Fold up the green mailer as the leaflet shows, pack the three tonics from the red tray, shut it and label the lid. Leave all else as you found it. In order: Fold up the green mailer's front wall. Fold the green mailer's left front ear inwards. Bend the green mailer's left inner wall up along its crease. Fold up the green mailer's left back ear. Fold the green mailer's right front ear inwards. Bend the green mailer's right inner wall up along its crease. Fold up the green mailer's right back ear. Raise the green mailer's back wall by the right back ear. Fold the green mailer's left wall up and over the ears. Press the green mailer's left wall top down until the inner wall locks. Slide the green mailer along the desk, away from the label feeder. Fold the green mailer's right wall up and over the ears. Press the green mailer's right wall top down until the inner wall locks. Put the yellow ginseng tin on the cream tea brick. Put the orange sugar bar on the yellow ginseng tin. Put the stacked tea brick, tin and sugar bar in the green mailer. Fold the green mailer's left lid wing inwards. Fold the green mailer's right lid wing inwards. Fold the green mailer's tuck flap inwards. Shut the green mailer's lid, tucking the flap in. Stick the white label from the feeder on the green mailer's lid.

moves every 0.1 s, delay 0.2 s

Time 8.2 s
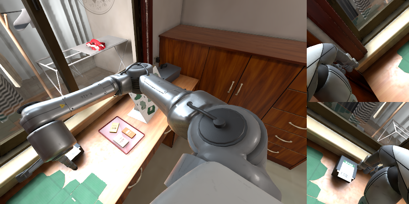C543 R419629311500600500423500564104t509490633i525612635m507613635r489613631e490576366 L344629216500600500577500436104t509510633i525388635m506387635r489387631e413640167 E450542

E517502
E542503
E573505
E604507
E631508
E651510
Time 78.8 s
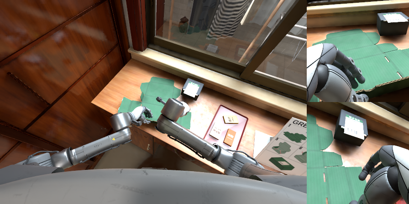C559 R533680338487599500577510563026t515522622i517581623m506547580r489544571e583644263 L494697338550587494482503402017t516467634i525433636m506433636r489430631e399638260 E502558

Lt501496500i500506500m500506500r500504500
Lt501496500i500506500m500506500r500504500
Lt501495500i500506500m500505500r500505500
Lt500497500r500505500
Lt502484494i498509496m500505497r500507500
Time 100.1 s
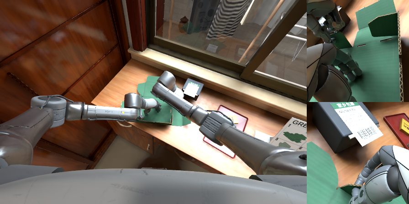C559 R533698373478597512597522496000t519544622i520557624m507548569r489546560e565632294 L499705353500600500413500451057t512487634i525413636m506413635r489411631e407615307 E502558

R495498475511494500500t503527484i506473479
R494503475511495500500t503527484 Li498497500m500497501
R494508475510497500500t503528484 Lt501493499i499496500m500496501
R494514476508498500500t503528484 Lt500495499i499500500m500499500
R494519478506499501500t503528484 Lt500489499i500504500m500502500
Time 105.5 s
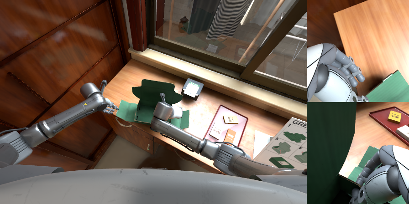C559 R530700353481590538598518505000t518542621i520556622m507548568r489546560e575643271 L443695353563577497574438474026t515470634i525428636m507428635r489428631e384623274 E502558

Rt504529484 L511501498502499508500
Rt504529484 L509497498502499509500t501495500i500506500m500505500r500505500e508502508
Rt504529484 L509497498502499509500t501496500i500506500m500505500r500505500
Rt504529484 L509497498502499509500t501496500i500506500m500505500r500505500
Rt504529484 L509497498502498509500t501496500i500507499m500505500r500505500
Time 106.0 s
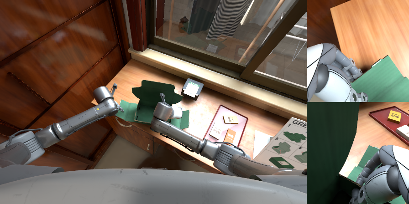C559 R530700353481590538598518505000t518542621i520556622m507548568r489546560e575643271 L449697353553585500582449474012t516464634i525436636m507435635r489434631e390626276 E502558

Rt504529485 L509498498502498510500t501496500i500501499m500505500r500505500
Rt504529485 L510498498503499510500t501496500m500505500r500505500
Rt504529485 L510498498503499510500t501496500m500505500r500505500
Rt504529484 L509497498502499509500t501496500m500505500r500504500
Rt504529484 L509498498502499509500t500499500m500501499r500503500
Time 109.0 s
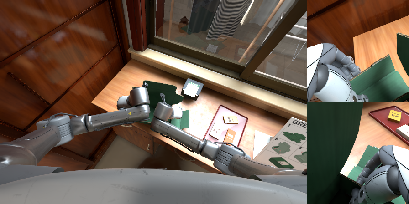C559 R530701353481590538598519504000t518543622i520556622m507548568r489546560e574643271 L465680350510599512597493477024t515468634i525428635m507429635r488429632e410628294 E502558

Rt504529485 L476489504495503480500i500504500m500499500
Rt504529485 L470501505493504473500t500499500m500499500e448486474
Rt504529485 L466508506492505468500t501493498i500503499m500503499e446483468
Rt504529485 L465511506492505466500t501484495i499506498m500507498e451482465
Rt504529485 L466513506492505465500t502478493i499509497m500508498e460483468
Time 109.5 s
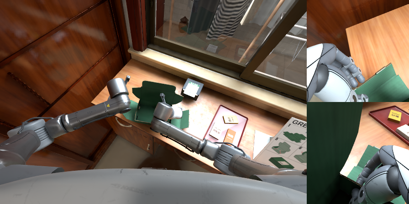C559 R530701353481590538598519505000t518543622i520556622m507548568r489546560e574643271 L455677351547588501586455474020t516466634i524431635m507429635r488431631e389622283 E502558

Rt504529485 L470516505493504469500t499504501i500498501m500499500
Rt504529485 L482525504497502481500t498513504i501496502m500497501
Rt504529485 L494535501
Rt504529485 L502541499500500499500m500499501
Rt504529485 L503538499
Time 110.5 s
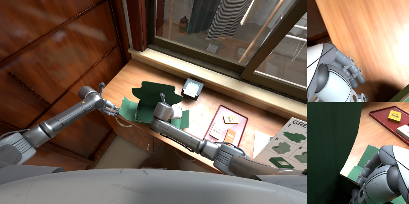C559 R530701353481591538598518505000t518543622i520556622m507548568r489546560e575643271 L445698353579561490558422475019t516467634i525432635m507432635r488431631e384623273 E502558

Rt504529485 L513497497500499497500t499505500i500496500m500495500r500495500
Rt504529485 L522494494499499494500t500502500i500498500m500498500r500498500
Rt504529485 L525492494498500493500t499504500i500496500m500496500r500496500
Rt504529485 L524490495498501493500t499506500i500494500m500494500r500494500
Rt504529485 L524489496498501493500t498510500i500492500m500492500r500492500e503501504
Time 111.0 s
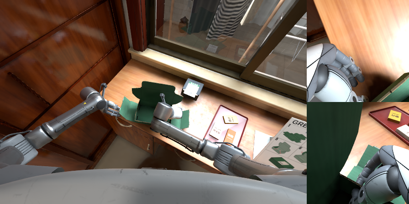C559 R530701353481591538598518505000t518543622i520556622m507548568r489546560e575643271 L453696351583554490551417477026t515470634i525428635m507428635r488427632e386625272 E502558

Rt504529485 L523489496499501493500t499504500i500499500m500499500r500499500
Rt504529485 L521489497500500497500t499505500i500499500m500499500r500499500
Rt504529485 L520489496500500501500t499505500i500499500m500499500r500499500
Rt504529485 L519490496501500505500t498510500i500494500m500494500r500494500
Rt504529485 L520492496501499506500t498513500i500491500m500491500r500491500
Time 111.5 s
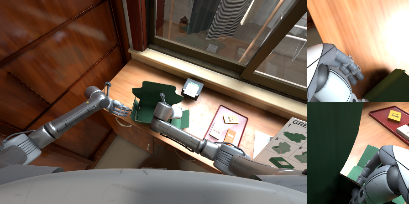C559 R530701353481591538598519504000t518543622i520556622m507548568r489546560e575643271 L463691350586549489546414478037t514476634i525423635m507423635r488422632e388626273 E502558

Rt504529485 L521495496502499508500t498516499i500489500m500489500r500489500
Rt504529485 L519498497502499509500t498513499
Rt504529485 L513499498501499506500i500496500m500496500
Rt504529485
Rt504529485 Lt500500501
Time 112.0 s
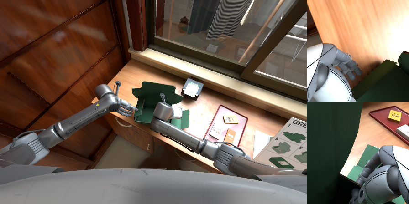C559 R530701353481591538598519504000t518543622i520556622m507548568r489546560e574643271 L471689349580560492557421477068t511495633i525411635m507411635r488410632e393629275 E502558

Rt504529485 Lt500498501
Rt504529485 Lt501496501
Rt504529485 Lt501495500
Rt504529485 Lt500499500
Rt504529485 L504501498501499503500t500497500i500501500m500501500r500502500
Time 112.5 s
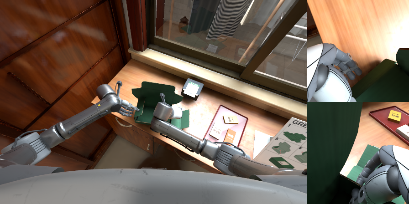C559 R530701353481591538598519505000t518542622i520556622m507548568r489546560e574643271 L471689349580560492557421477066t512492634i525411635m507411635r488410632e393629275 E502558

Rt504529485 L510505496502498508500t501495500i500502500m500502500
R501504499499500502500t504529485 L514507495504497512500r500502500
R501504499499499504500t504529485 L514506495506497514500t500499500i500501500m500501500r500502500
R502504499498498506500t504529484 L511505496509497515500t501487499i500507499m500504499r500505500
R502504500498497506500t504529484 L508506496511497514500t502474496i499516498m500509498r500507500
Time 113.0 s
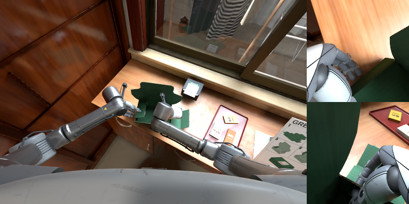C559 R530701353479590538598520505000t518542622i520556622m507548568r489546560e575643271 L475691347570571498568431475059t512488634i525412635m507412635r488412632e399632276 E502558

R501504500498497506500t504529484e504501494 L506506496512496513500t501477497i499513499m500507499e513508496
R501504499499498506500t504530484e504502494 L504506497512496512500t500490499i500504500m500503500
R501504499499498507500t504530484 L504506497513496512500t498499501i500506500m500505501r500504500
R501504499498498507500t504530484 L503507497512495511500t498504501i500504500m500504501r500507500
R501504499498498505500t504530483 L504507497512495510500t498502501i500504500m500505500r500509500
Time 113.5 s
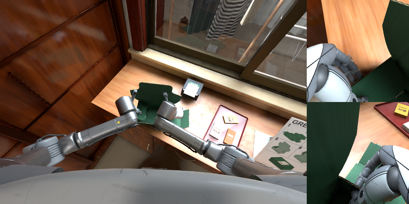C559 R529701353470589535595529509000t518541622i520556622m507548568r489546560e578644269 L476694347552584517583455468033t515471633i524424635m507420635r488419632e405636274 E502558

Rt504531483 L503507496512495509500t499499500i500503500m500503500r500508500
Rt504531483 L502506496511495508500t499496500m500503500e519513483
R500503499t504531483 L501505497510495507500t499496500i500503500e522514478
Rt505531483 L500505497510495507500t499496500m500502500r500502500e523514477
Rt505531483 L500506497510494507500t499496500e522512478
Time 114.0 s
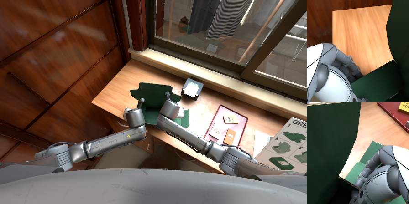C559 R529701353466588533594532510000t518541622i520556621m507548568r489546560e579644268 L476697347536585538592475469030t515473634i525427635m507426635r488429632e414642267 E502558

Rt505531483 L499507498508495505500t499496499r500502499e519510481
Rt505531483 L498507498505497503500t499496499e513507485
Rt505531483i506475482 L497507499503499502500t498496499e508505489
Rt505531483 L498507499503499501500t498495500r501500500e507504490
Rt505531483 L497507499503499501500t498495500r500499500e505503492
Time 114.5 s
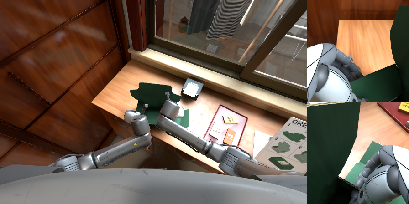C559 R529701354466588534594532510000t518541622i520556621m507548568r489546560e579644269 L476697347529582550595484472030t515473633i525428635m507427635r488431631e421646259 E502558

Rt505531483 L497507499503499502500t498495500
Rt505531483 L497507499503499502500r500501500
Rt505531483 L497507499503499502500t500495499r500501500
Rt505531483 L496508499503499502500t500495499
Rt505531483 L496508500502499502500t500495499e505502494
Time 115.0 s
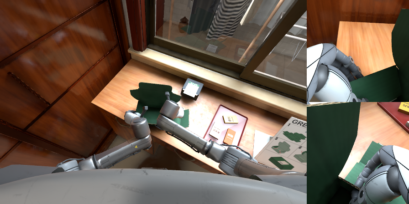C559 R529701354466588534594532510000t518541622i520556621m507548568r489546560e579644269 L475697347528579555595486472030t515474634i525428635m507427635r489430631e421647256 E502558

Rt505531483 L496508500501499502500t500495500e507502491
Rt505531482 L497509499t500494500i500501500e508502491
Rt505531482 L497511499t500494500e506502494
Rt505531483 L496512500
Rt505531483 L496513500
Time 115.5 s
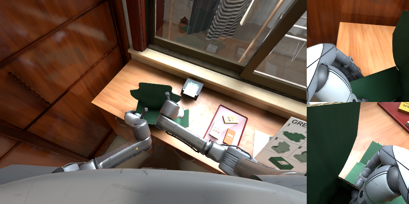C559 R529701354466588534594532510000t518541622i520556621m507548568r489546560e579644269 L475697347528577557595486472030t514475633i525429635m507427635r489431631e424648253 E502558

Rt505531483 L496513500
Rt505531482 L496514499
Rt505531482
Rt505531483
Rt505531483 L496513500
Rt505531483i506475483
Rt505531483 Le498499506
Rt505531483 Le492496514
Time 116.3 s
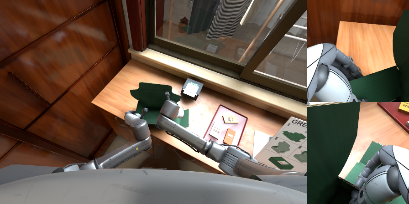C559 R529701354466588534594532510000t518541622i520556622m507548568r489546560e579644270 L475698348528577557595485472031t514476634i525429635m507427635r489431631e424648253 E502558

Rt505531482 Lt500494500e488494519
Rt505531482 L497510500t500498500
Rt505531482 L498508499t500501500i500501500
Rt505531482 L499506499i500499500m500499500r500499500e507503496
Rt505531482 L500503499t500501500e509503493
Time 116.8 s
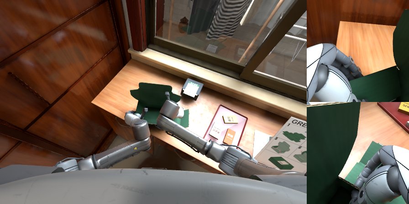C559 R529701354466588534594532510000t518541623i520556622m507548568r489546560e579644269 L476698347528577557595486473032t514476633i525429635m507427635r489430631e421647257 E502558

Rt505531482 L501500499500500502500t500501500i500498500m500498500r500498500e509503492
Rt505532482 L502498498t500502500i500498500m500497500r500497500e509502492
Rt505532482 L500498496498496500500t499505500i500495500m500495500r500496500e512503493
Rt505532482 L499498494494491497500e515503495
Rt505532482 L498498492491487495500t499504501i500498500
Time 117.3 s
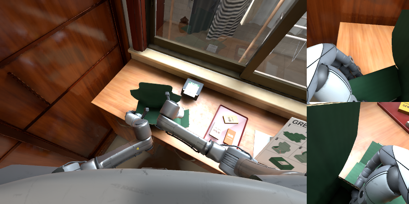C559 R529701353466588533594532510000t518541623i520556622m507548568r489546560e579644268 L476697346526578556596486475038t514479633i525425635m507424635r489427631e425648253 E502558

Rt505532482 L497498492490486495500
Rt505532482 L497499492490487496500e515501503
Rt505532482 L497499492491487496500t500499500e508500509
Rt505532482 L497498495493490497500t500497500e495497517
Rt505532482 L499499498t501496499e483494525
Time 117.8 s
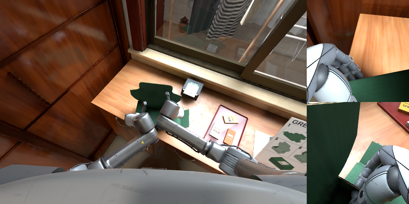C559 R529701353466588533594532510000t518541623i520556622m507548568r489546560e579644268 L474696342521585549597475501046t513485634i525423635m507421635r489425631e433649253 E502558

Rt505532482 Lt501495499e475491529
Rt505532482 L499500499499499499500t501492499i500502500m500501500e479491526
Rt505532482 L498500498497494497500t501490500i500503500e496497510
Rt505532482 L498500497495488495500t501491500m500502500
Rt505532482 L498500495495485494500t501491500i500503500m500502500
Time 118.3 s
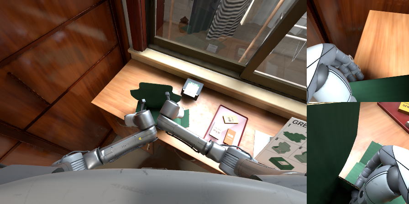C559 R529701353466588533594532510000t518541623i520556622m507548568r489546560e579644268 L474696341520586546595471512041t513481634i525425635m507422635r489424631e425646263 E502558

Rt505532482 L498500496495486495500t501491499i500503500m500503500
Rt505532482 L498501497497492497500t501491499r500501500
Rt505532482 L498501499499497499500t501491499i500503500m500503500
Rt505532482i505476484 Lt501491499
Rt505532482 Lt501491499
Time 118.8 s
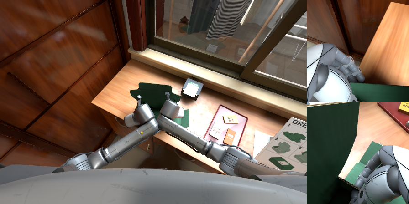C559 R529701353466588533594532510000t518541623i520556622m507548568r489546560e579644268 L473696340519587545590466528036t514480634i525429635m507425635r489425631e431648260 E502558

Rt505532482 Lt501493499i500499500m499500500
Rt505532482 Lt500494499
Rt505532482 Lt500496499i500498500m500499500
Rt505532482 L500500501500501499500i500498500
Rt505532482 L501501502501502498500t500496500e502501497
Rt505532482 L502501502501502498500t500497500e505502494
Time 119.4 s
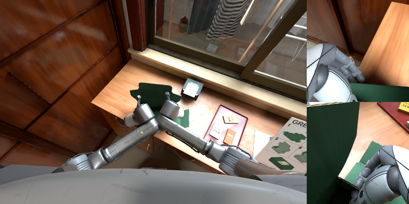C559 R529701353466588533594532510000t518541623i520556622m507548568r489546560e579644268 L473696340519587545590466528037t514480634i525429635m506425635r489425631e431648261 E502558

Rt505532482 L503501502501502498500e505502494
Rt505532481 L504500502501502497500
Rt506532481 L504501502501502497500r500501500
Rt506532482 L504501502r500501500
Rt506532482 Lt500499500i500499500r500501500
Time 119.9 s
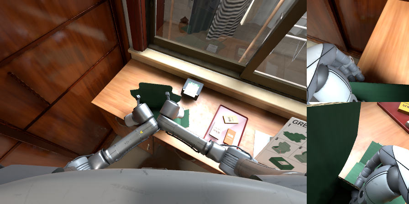C559 R529701353466588533594532510000t518541622i520556622m507548568r489546560e579644268 L475696341524586545589462525037t514479634i525427635m507423635r489423632e432648258 E502558

Rt506532481
Lt500495499i500502499m500504499r500502499
Lt501487498i499507499m500507499r500504499
Lt501486497m499507498
Lt501487498i499506499m499508498
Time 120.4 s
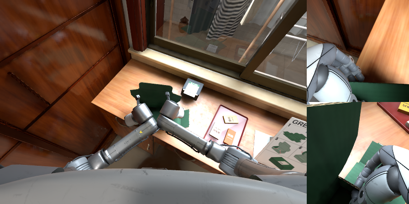C559 R529701353466588533594532510000t518541622i520556622m507548568r489546560e579644268 L475696341525586545589461524034t514477634i525429634m507423635r488423631e432648258 E502558

Lt500488498i500506499m499511498r500504499
L502500500t499489498m500511498r500505499
L501501500t499489497i500506498m500512497
L500501500t499488497i499507498m499513497r500504499
L500501500t499487496i499507498r501504499
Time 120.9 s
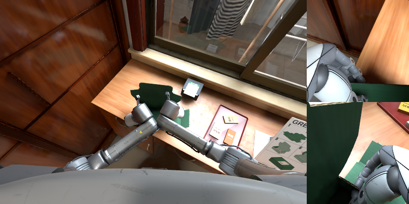C559 R529701353466588534594532510000t518541623i520556622m507548568r489546560e579644268 L474697341525586545589462524020t516468633i524436634m507427635r488427631e432648258 E502558

L500500499t499486496m499512497r501504499
L500500499t499483495i499506498m500513496
L499501499t499481494i499506498r500504500
Lt499480494i499507498m499513496
Lt499478493
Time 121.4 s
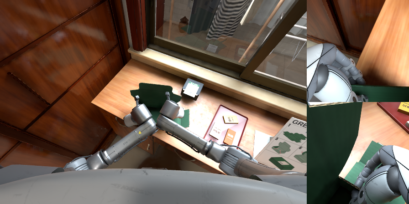C559 R529701353466588534594532510000t518541623i520556622m507548568r489546560e579644268 L474697341525586545589461524017t516468633i524440633m507430635r489429630e431648257 E502558

Lt499476492i500507498m499512496r500504499
Lt500474491i500508497m499513495
Lt500473490i499508497r500504499
Lt500472490m499514495r500504499
Lt500471489i498509497m499515495
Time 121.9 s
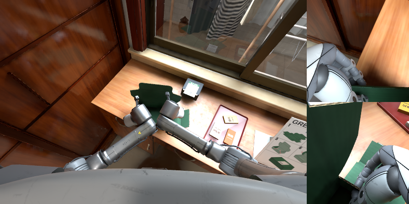C559 R529701353466588534594532510000t518541623i520556622m507548568r489546560e579644268 L473697341525586545589462524016t516468634i524441633m507431635r489431630e431648257 E502558

Lt500470488i499510496r500504499
L500501500t500468488m499516494
Lt499476492i499507497m499511496r500503499
L501501500t500493498i499502499m500503499r500501500
L502501500t500501500i499499500m500499500r500499500
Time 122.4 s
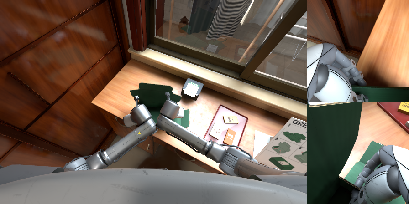C559 R529701353466588534594532510000t518541623i520556622m507548568r489546560e579644268 L473697341525586545589462523015t515468634i524442633m507431635r489431630e431648257 E502558

L503501500i500499500
L503501500i500499500m500499500r500498500
L504501500t500500499i500499500m500499500
L504502500t500502500i500497500m500497500r500496500
L503503501t499504500i500491501m500496500r500494500
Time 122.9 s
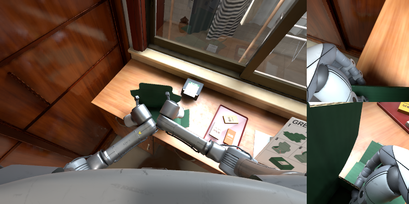C559 R529701353466588534594532510000t518541623i520556622m507548568r489546560e579644268 L474697341525586545589461524022t515471634i524438634m507428635r488428631e431648257 E502558

L503504502i500487501m499496500r500494500
L502504502i500487501
L501503501i500494500r500499501
Lt500496499i500501500
Lt501486498i500508499m500504499r500505500
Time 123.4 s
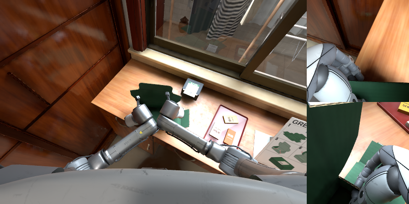C559 R529701353466588534594532510000t518541623i520556622m507548568r489546560e579644268 L475699341525586545589461524036t514476634i524424635m506423636r488422631e432648258 E502558

Lt503473493i499515497m500508498r500508500
Lt504460485i498520493m500513495r501508498
Lt504461483i498519493m499515495r501509498
Lt504462482i498517493m499517494r501510497
Lt503463483
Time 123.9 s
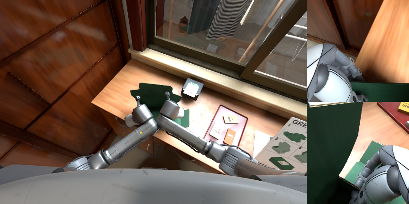C559 R529701353466588534594532510000t518541623i520556622m507548568r489546560e579644268 L475699341525586545589462524020t516466633i524436633m507425635r488424631e432648258 E502558

L499500500t504462482i499517494m499518495
L499501500t504462482
L498501500t504461481i498517494
L498501500t504459480m499518494
L497501500t504459480i497516493m499518494r501507498
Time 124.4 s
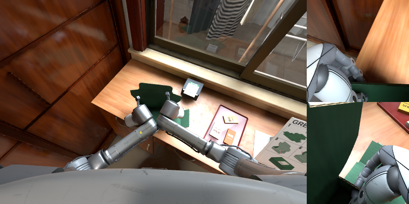C559 R529701353466588534594532510000t518541623i520556622m507548568r489546560e579644268 L474699341525586545589462524017t516466633i525439633m507427635r488427631e432648258 E502558

Lt504458479m499517494r501507498
Lt504458479
Ri505476485 L498500500t503458479
Lt503458479
Lt503458479i499514494
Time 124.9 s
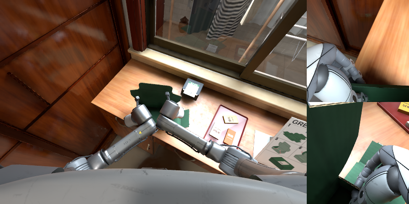C559 R529701353466588534594532510000t518541623i520556622m507548568r489546560e579644268 L473700341525586545589462524015t516466634i523440633m507429635r488428630e431648258 E502558

L499500499t503458479
Lt503458479
Lt503458479
L499502499t502458479
Rt505524487i503483490 L499504499t502458479
Rt502507497i501495497 L499505499t502458479r501506499
Rt500499500i499500500 L500506499t502457478i499513494m499515495
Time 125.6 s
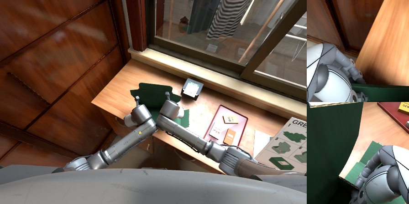C559 R529701353466588534594532510000t518541623i520556622m507548568r489546560e579644268 L473700341525586545589462524013t516465634i523441632m507431634r488429630e431648258 E502558

Ri500501500 Lt502457478i499513495
R499501499t500499500 Lt502458478i498512495
Ri500502501 Lt502459479i498510496
R500499499t499497499i499504500 Lt501458478r501504499
Rt499493500i498510501m500499504r500499504 Lt501458478i498511495
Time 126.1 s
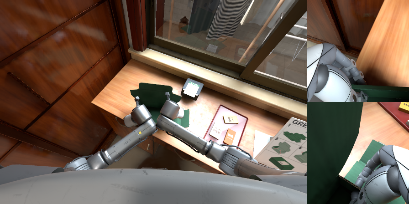C559 R529701353466588533594533510000t518539623i520557622m507548568r489546560e579644268 L473700341524586545589462524010t516464633i524444632m508432634r488431629e432648258 E502558

R500497499t499491500i498512501m500498507r500497507 Lt501459478
R501489498t499493500i499510501m500499509r500497507 Lt501460479
R502480496m500500507r500499506 Lt500460479i499512494
R503470494i500503500m500501505r500500504 Lt500460479
R504462493m500500503r500500503e508498501 Lt500460479
